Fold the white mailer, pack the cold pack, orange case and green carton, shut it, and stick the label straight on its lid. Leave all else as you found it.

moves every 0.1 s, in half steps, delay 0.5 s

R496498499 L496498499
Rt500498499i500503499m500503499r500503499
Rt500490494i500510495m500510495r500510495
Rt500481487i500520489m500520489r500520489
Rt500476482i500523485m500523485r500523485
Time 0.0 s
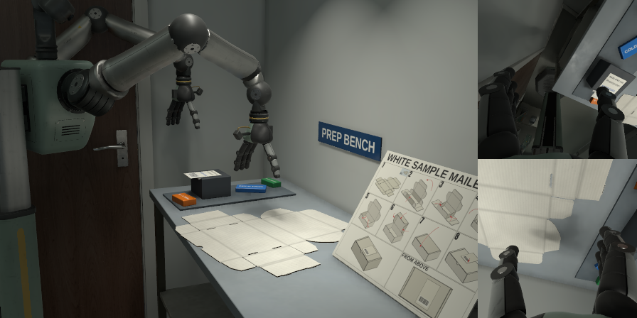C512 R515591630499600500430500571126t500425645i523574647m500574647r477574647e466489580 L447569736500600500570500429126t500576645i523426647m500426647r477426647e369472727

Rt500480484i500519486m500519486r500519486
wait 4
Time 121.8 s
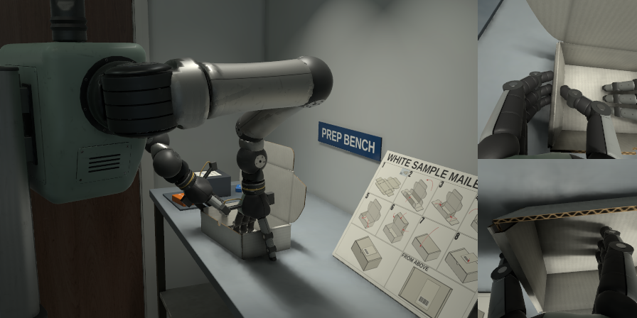C512 R511625560506600506450497586126t500425645i523574647m500574647r477574647e533515498 L487616601562570535552498414008t500511640i523487645m500486645r477485644e391529627

L496528499505500509500
hold
Rt500501500i500478505
hold
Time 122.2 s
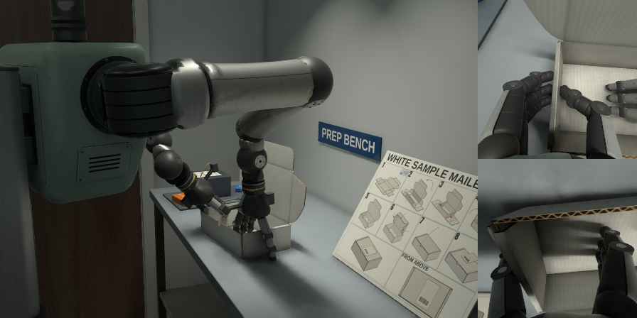C512 R511625560506600507450497586126t500425645i523574647m500574647r477574647e533515498 L487617601559570540551505414006t500510639i523487645m500487644r477487644e395529626

L494524500499502504500
R502522491
R500490494 Lt500492497i500509497m500508498r500505499
R497446497 Lt500495499i500507498m500506499r500503500
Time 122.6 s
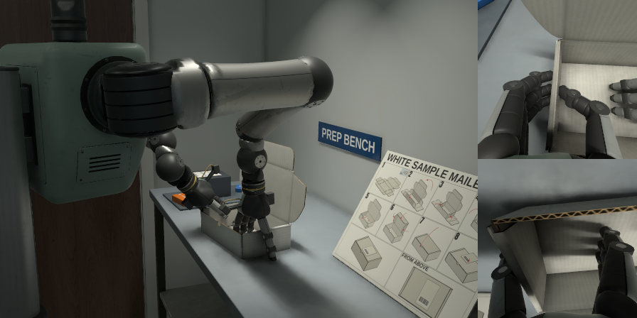C512 R511625560506600507450497586126t500425645i523574647m500574647r477574647e533515498 L487617601558570542552508415004t500509639i523486645m500487645r477487644e397530626

R494408508i500485504 Lt500497500i500506498m500505499r500502500
R490390515497500497500t500499500i500510498 L496512499499502502500t500498500i500505499m500504499r500501500
R483416540501500502500i500518496e476454519 L494510502494502500500t500498500i500504499m500503499
R474456574503500510500i500517495e459480545 L495508504489500497500r500501500
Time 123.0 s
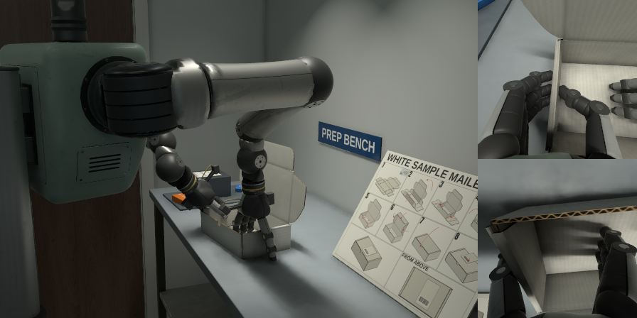C512 R511624560506600505450498586126t500425645i523568648m500574647r477574647e533515498 L487618601558570542552508415004t500509640i523486645m500487645r477487644e397530626

R468484597502500514500i500510497e449506561 L495508504486500494500t500496499i500505499m500504499r500502500
R469494601502498514500i500505498 L495506506486502494500
R476512576503498510500 L495504506490502495500i500503500e480490502
R486534539504500505500 L497504503495500497500t500495498m500503500
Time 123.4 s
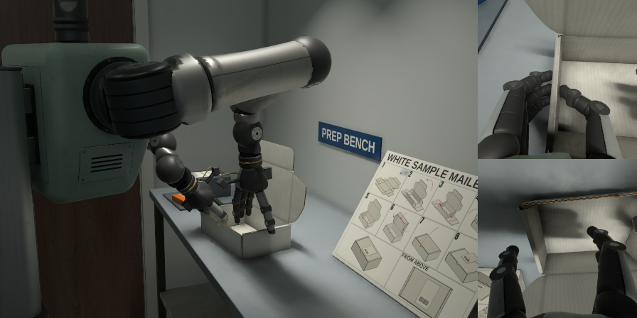C512 R509605565507600504450501586126t500424645i523564650m500574647r477574647e530504500 L487619601558571540551506414007t500511641i523486646m500487645r477487645e396530626

R498540509 Lt500494498i500501500r500503499
R505532494
R505526490 Lr500504499
R505524490 Lm500504499
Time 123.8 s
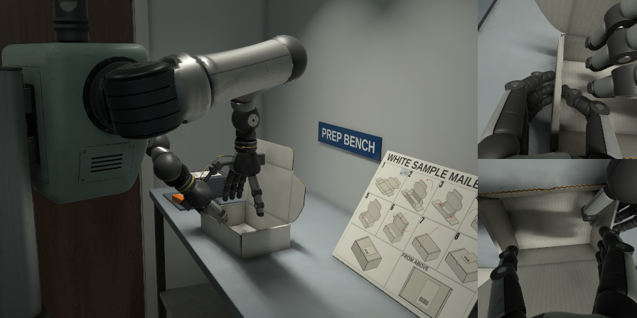C512 R503604585498600505449495586126t500424645i523574647m500574647r477574647e518506512 L486619602562571533551496414007t500512642i523488646m500488645r477486645e390529627

R505524490 Li500502499
R504522491
R503522489
R505524488
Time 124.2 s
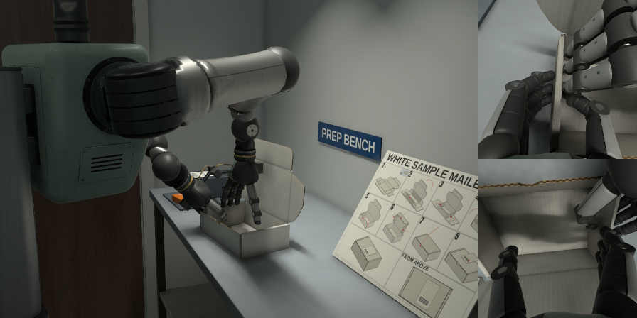C512 R503611586497600506450493586126t500424645i523574647m500574647r477574647e518511513 L486619602562571533551495414007t500511642i523488646m500487646r477486646e390528627

R503522489i500495502
Ri500492504
R498508494498500499500i500489505 Li500501500
R498506494i500487506 L501498498498500499500
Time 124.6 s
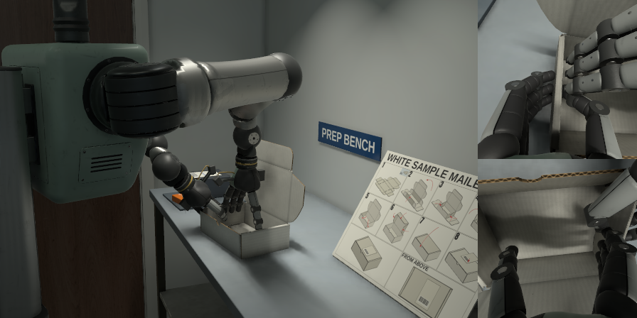C512 R504616585497600507450493586126t500424645i523578645m500574647r477574647e520514512 L486619602562571533551495414007t500512642i523488646m500487646r477486646e390528627

Ri500486506
Ri500485506
Ri500484506
R501482496i500483506 Li500501500
